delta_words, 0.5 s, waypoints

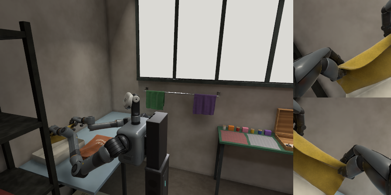R -722 647 1423, -67 73 13, -68 -67 29, 2, tips 15 36 124, 24 53 125, 6 56 126, -13 47 119. L -798 643 1249, -59 73 33, 67 68 -30, 3, tips 18 -38 123, 24 -58 125, 6 -57 124, -13 -51 121. Base. Camera 1680, 0 26 97, 100 1 0

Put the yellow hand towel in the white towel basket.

R left 9 down 6 tipaway 0 close 2t504522491i499487495m500491496r500500501 L left 9 down 5 near 1 tipaway 1 close 3t501482493i499513495m500506497r500500500 B500500500
